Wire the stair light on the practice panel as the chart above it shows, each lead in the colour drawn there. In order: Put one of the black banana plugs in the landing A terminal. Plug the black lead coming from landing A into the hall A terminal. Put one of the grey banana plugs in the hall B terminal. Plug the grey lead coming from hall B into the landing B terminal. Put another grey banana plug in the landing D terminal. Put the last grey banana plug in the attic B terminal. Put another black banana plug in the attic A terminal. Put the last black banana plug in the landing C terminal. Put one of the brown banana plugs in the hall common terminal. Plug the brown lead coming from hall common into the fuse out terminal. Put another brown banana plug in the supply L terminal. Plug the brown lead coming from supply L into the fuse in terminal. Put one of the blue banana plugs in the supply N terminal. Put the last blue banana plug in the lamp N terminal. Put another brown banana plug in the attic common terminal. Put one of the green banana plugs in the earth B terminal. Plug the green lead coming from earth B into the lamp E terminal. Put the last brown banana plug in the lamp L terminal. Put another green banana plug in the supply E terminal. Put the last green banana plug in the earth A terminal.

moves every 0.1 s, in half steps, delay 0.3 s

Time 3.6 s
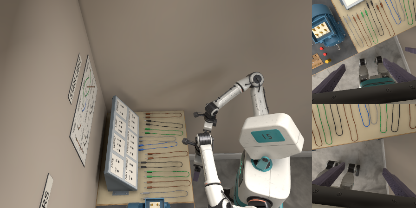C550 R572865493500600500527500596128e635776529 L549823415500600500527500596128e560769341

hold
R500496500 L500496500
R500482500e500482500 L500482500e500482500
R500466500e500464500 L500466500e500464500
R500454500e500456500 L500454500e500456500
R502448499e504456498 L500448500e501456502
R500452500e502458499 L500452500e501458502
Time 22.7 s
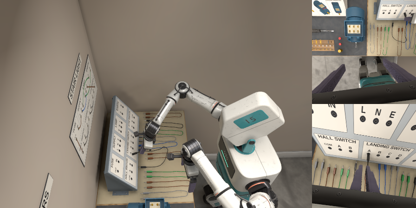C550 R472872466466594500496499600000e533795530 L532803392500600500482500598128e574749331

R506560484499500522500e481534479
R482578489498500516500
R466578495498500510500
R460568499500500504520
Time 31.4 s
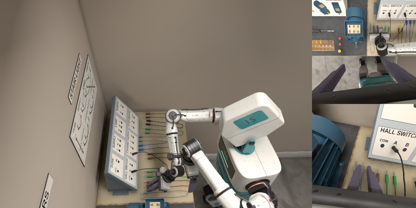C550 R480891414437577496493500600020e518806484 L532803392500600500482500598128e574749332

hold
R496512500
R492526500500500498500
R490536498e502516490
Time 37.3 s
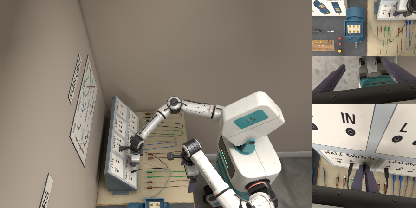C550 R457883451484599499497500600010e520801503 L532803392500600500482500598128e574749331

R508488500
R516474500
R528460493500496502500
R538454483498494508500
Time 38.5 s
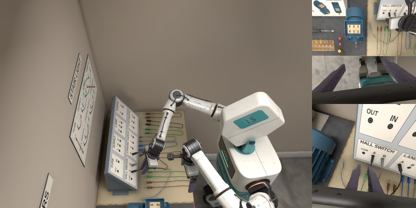C550 R473872432460591488476502597024e522792509 L532803392500600500482500598128e574749331

R506572442496488516500
R495572462496492510500
R489556478498496506500
R494536490e500524488
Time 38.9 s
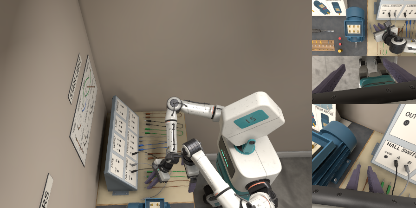C550 R481882410445580476460501592024e518802495 L532803392500600500482500598128e574749331

R496516496e500508496
R498504498e500500496
Re500498500
hold
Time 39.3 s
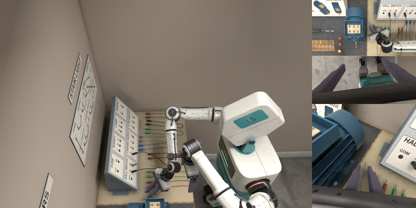C550 R480893406443578474458500591024e518809492 L532802392500600500482500598128e574749331

R500502502
R496512500
R492524496498500502500
R490536494
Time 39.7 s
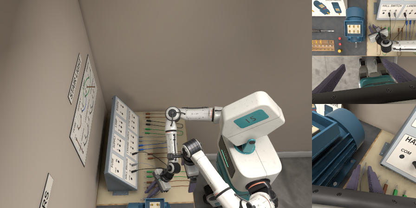C550 R480893406443578473458500591024e518809492 L532803392500600500482500598128e574749331

R488542494498500502500
R490538496e502522490
R494528498e500510486
R498514498e500506494
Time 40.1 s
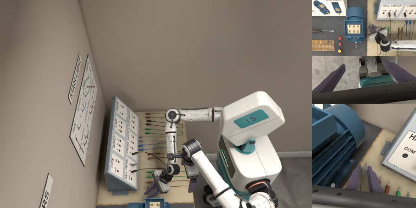C550 R478898405442577473458500591024e518813491 L532803392500600500482500598128e574749331

hold
hold
R498498500500500500476
hold
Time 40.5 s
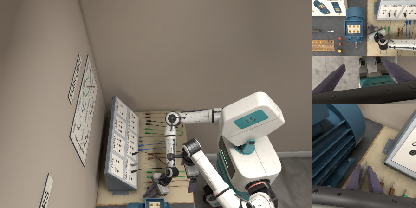C550 R476904404442576472458501591024e519816489 L532803392500600500482500598128e574749331

R500500500
hold
hold
hold
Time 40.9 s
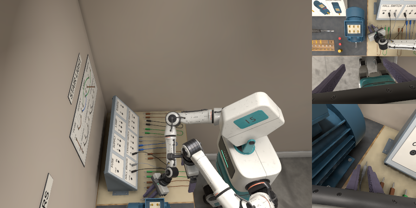C550 R476904404442576472458501591018e519816489 L532802392500600500482500598128e574749331

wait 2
R504486502
R508468504
R506442516502502496500
R507426530504506492500
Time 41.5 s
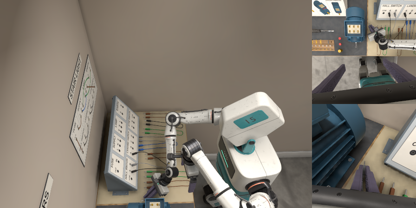C550 R477904404442577472458501591010e519816489 L532803392500600500482500598128e574749331

R501420550504512484500e501430540
R498420566505516480500e507426548 Le498496498
R494426580505516478500e516436560
R495440590505516478500e520454561
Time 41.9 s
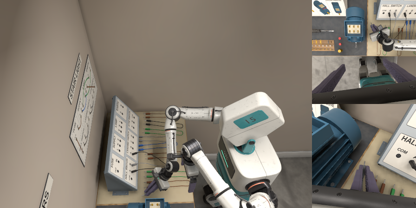C550 R478891409444579475461501592010e518809494 L532803392500600500482500598128e574749331

R493454598505516480500e526464569
R489468604505516480500e528474565
R489482606505514482500e530488565
R487490606506512484500e532494563
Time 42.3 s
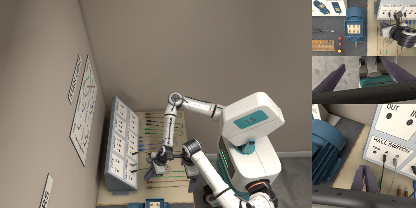C550 R477876428455588484472503596010e521795507 L532802392500600500482500598128e574749331

R487496608506512484500e532500557
R487494608504512484500e534500553
R487492606504512486500
R487496604506512486500
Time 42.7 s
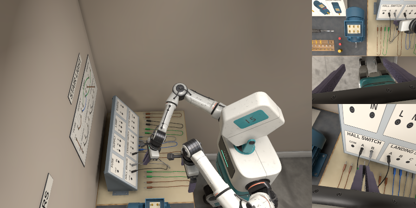C550 R475872451466594491483503598010e528791521 L532803392500600500482500598128e574749331

R478506587506510486500
R472518565504508488500
R465528537502506494500
R460534515502504496500
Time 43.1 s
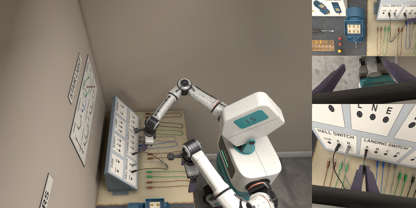C550 R472871474477597496492502600010e535792532 L532802392500600500482500598128e574749331

R464532503
R474524499e483506478
R486512498e492498488
R496502500
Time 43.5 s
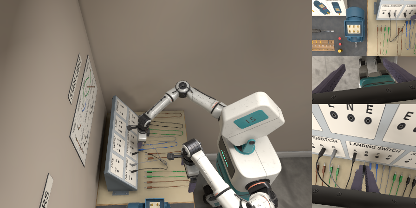C550 R464878481483598499496501600010e533796530 L532802392500600500482500598128e574749331

hold
hold
R496502502
R492506502
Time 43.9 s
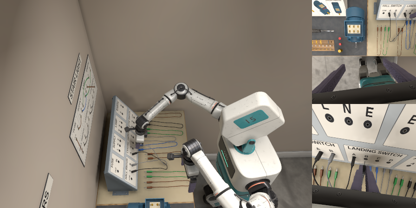C550 R461880481482598499496501600010e531796527 L532803392500600500482500598128e574749331

R486510500500502498500
R480512501
R480512499
R480514499500500502500
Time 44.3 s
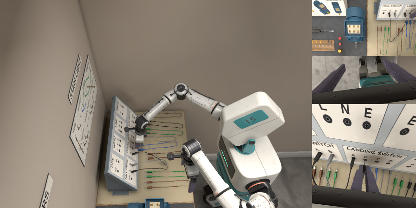C550 R460881482482598499496501600010e531797527 L532803392500600500482500598128e574749331

R476516499500500506500
R476516499500498508500
R480514499
hold
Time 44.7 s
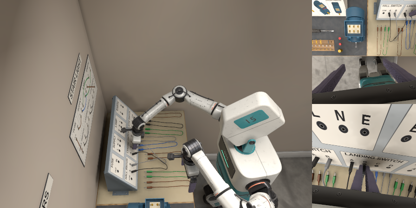C550 R456883482483598499497500600010e528798523 L532802392500600500482500598128e574749331

R482512501
hold
R484512500
R492506500500500502500
R500500500500500500500
R502500500
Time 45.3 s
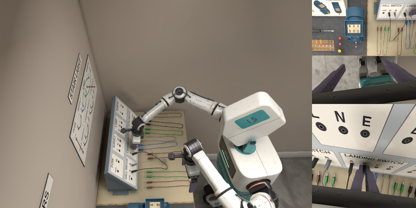C550 R455883481482598499496500600010e528799522 L533802392500600500482500598128e574749331

R502500500498500500514
hold
hold
hold
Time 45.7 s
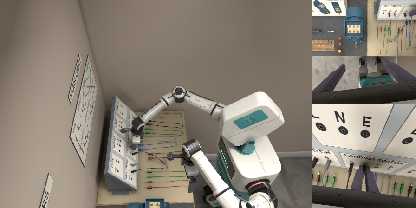C550 R455883481482598500496500600010e528799523 L532803392500600500481500598128e574749331

hold
hold
R502498500
R508486500
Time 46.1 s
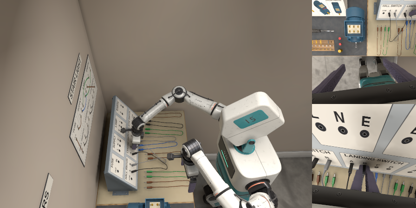C550 R456883481482598499496500600013e528799523 L532803392500600500482500598128e574749331

R516474502
R526460507500500504500
R534454517500500510496
R537462537501502522500e560480572
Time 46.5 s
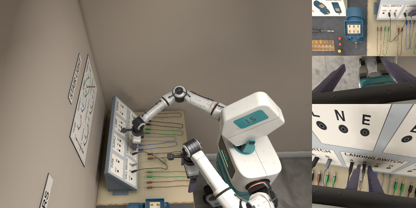C550 R457881482482598499496500600024e529798525 L532803392500600500482500598128e574749331

R538480557499502534500e581498588
R540498569499502540500e601522595
R540514573499502542500e608538585
R530542563499502538500e594536561
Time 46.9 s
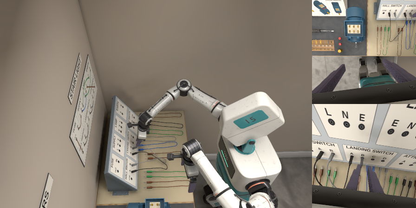C550 R463873486473596500497500600024e537794535 L532803392500600500482500598128e574749331

R520566553499502528500
R503574542499500520500
R491572534500500514500
R489556522
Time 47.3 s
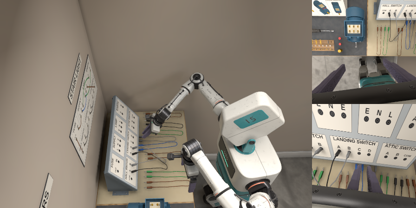C550 R471877501445584500499500600020e559800553 L532803392500600500482500598128e574749331

R490534510500500504500
R494514504
hold
hold
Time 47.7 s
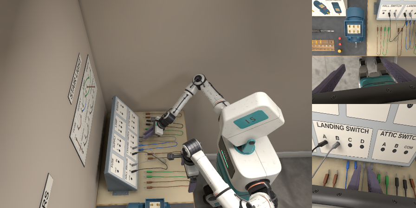C550 R471892508436577499499500600020e563805555 L532802392500600500482500598128e574750331

R500500500
R498502500
R490510500500500504500
R480520499500500510500
R474532499500500514500
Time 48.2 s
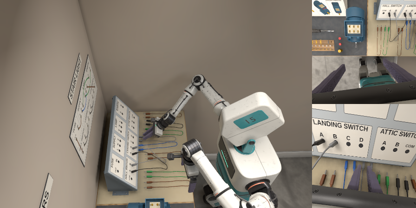C550 R470894509435576499499500600020e562806554 L532803392500600500482500598128e574750331

R474540497500500516500
R482538497500500510500
R490530498
R496516500
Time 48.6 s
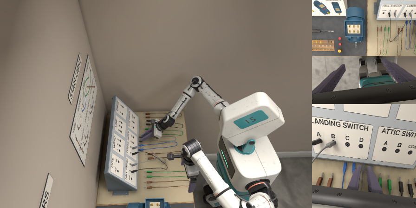C550 R466898509431572499499500600020e558808552 L532803392500600500482500598128e574750331

R500506500
hold
R500500500500500500480
hold
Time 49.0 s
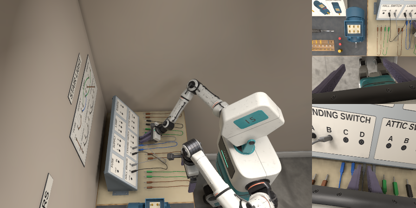C550 R464904508428569499499500600020e555811550 L532803392500600500482500598128e574750331

hold
hold
hold
hold
R516492502
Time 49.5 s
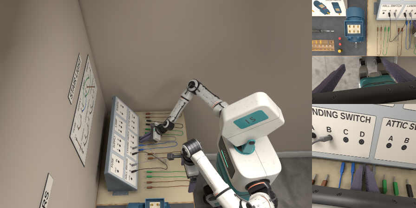C550 R463905508428569499499500600010e555811550 L532803392500600500482500598128e574750331

R534482501
R552468503
R562460502500500498500
R548458499500500490500
R522458495499500480500
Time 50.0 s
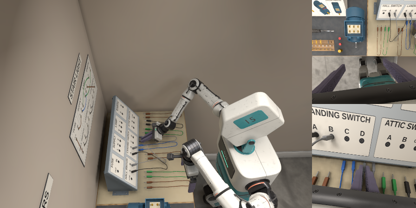C550 R469902508428569499499500600010e561810554 L532803392500600500482500598128e574750331

R498460492501498470500
R482462489501498464500e462474485
R472458487501498458500e437466472 Le498494498
R468454485501498452500
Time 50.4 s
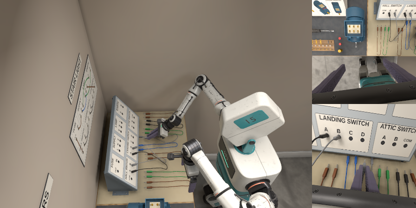C550 R477893509433574499499500600010e568807557 L532802392500600500482500598128e574750331

R461454481501496450500
R455468481501496458500
R458486485501498470500
R464504493500500484500
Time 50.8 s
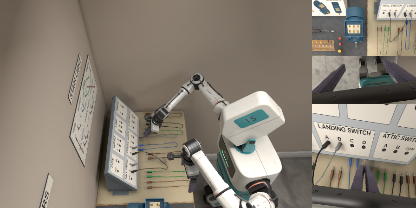C550 R471884506459591499498500600010e556801551 L532803392500600500482500598128e574749331

R474508499500500494500
R488506500
hold
hold
